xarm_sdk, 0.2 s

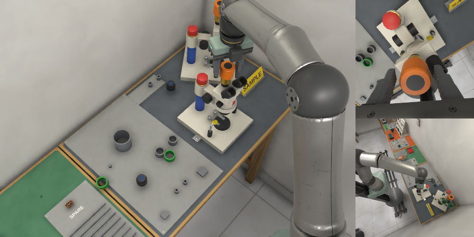R 500 -284 283, -1 0 -100, -51 -86 1, 56. Base. Camera 113 361 1118, 37 -42 -83, -74 -67 1
arm.set_servo_cartesian([499.9, -284.2, 282.9, 179.6, 0.6, -30.4])
arm.set_gripper_position(432)
base.move(0.0, 0.0, 0.0)

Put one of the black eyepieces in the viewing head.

arm.set_servo_cartesian([500.0, -284.2, 289.4, 179.7, 0.6, -30.4])
base.move(0.0, -0.1, 0.0)
